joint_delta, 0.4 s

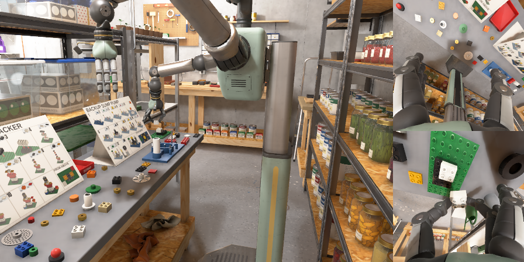R joints 79 42 -91 61 -78 -16 86, 635 -426 91, 8 -20 -98, 92 39 0, 25, tips 0 -22 144, 23 79 145, 0 21 146, -23 79 145. L joints 154 53 -142 108 -84 33 -108, 464 387 398, 0 -1 -100, 54 -84 0, 126, tips 0 76 145, 23 -74 147, 0 -74 147, -23 -74 147. Torso joints 816. Base. Camera -94 1280 502, 25 -93 -25, -96 -26 1

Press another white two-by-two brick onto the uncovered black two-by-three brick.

R550505408545482556751485t500525489i500499500m500464481r500499500 L500501500501501499501500 B500500500
